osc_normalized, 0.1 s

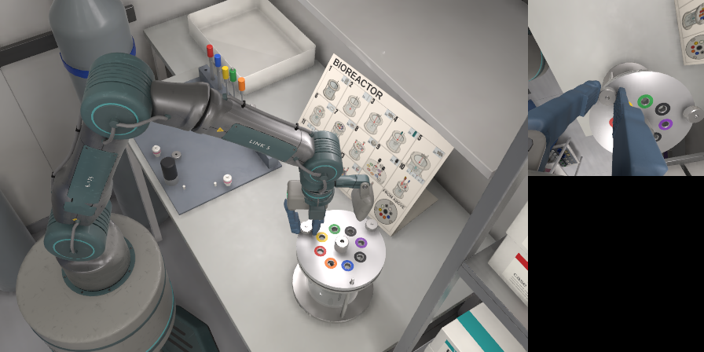R 332 -406 206, 1 0 -100, 54 -84 0, 26. Base. Camera -248 -668 1223, 50 34 -80, 56 -83 0

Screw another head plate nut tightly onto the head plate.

[0.000, 0.000, 0.000, 0.001, 0.007, -0.004, 0.21, 0.000, 0.000, 0.000]
